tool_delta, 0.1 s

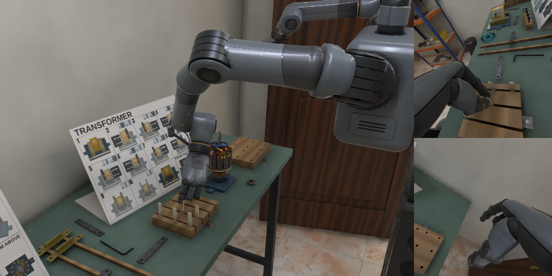R 210 387 1471, 0 100 0, -81 0 59, 50, tips 16 1 124, 28 91 126, 6 44 75, -13 40 66. L -71 623 926, -26 97 4, -7 -5 100, 0, tips 16 -37 124, 24 -51 125, 6 -44 69, -13 -40 61. Base. Camera 704, 0 42 91, 100 0 0

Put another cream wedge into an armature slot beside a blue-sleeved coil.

R500500500500500500499t500500500i500500500m500500500r500500500 L510502463500500500501t502491498i499508497m500500497r500500497 B500500500
